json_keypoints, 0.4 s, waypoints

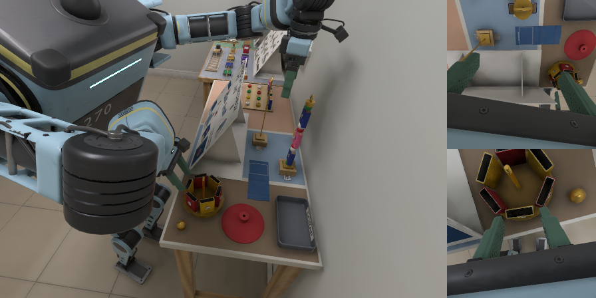R 329 -22 89, 42 8 -90, 19 -98 0, 50. L 541 216 335, 0 0 -100, 0 -100 0, 110. Base. Camera 571 -389 614, -24 69 -68, 93 37 5
{"right": {"points": [278.4, -31.7, 197.2, 322.2, 12.0, 88.7, 335.2, -56.4, 88.7]}, "left": {"points": [540.5, 216.0, 455.1, 540.6, 150.8, 335.2, 540.6, 280.8, 335.0]}, "base": [0.0, 0.0, 0.000]}

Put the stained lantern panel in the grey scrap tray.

{"right": {"points": [278.5, -25.9, 166.0, 324.5, 15.5, 57.5, 334.2, -53.5, 57.6]}, "left": {"points": [540.7, 216.2, 455.2, 540.7, 151.1, 335.2, 540.6, 281.1, 335.2]}}
